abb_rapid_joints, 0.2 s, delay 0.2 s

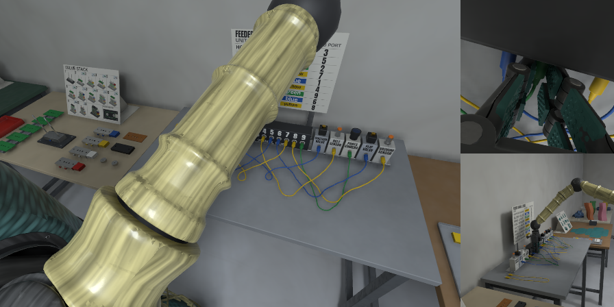R joints 114 17 29 85 -50 -46 36, 844 -158 66, 0 0 -100, 3 -100 0, 14. Torso joints 752. Base. Camera 114 -407 722, 64 30 -70, 37 -93 -7
MoveAbsJ [114.0,17.1,29.5,84.6,-50.5,-45.9,36.4], vmax, fine, tool0;
g_MoveTo 13.6;
Set_torso [752.4];
Set_base [0.0,0.0,0.0];

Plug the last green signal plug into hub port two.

MoveAbsJ [114.1,17.2,29.3,84.8,-50.5,-45.7,36.4], vmax, fine, tool0;
g_MoveTo 28.6;
